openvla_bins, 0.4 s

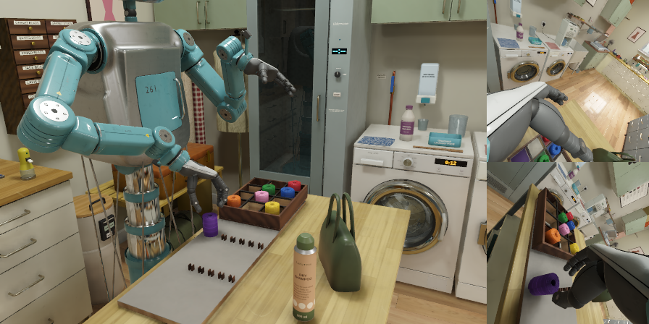R -95 120 1088, 20 98 5, 91 -20 37, 46, tips 15 16 124, 21 78 125, 4 77 125. L 111 -241 1237, 35 67 -65, -79 -16 -59, 96, tips 15 12 123, 21 -106 124, 4 -106 125. Base. Camera 551, -2 -95 -31

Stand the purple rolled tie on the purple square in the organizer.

129 147 133 128 128 128 124 128 128 128 128 128 128 128 128 128 128 128 128 128 128 128 255 128 128 128 128 128 128 128 128 128 128 128 128
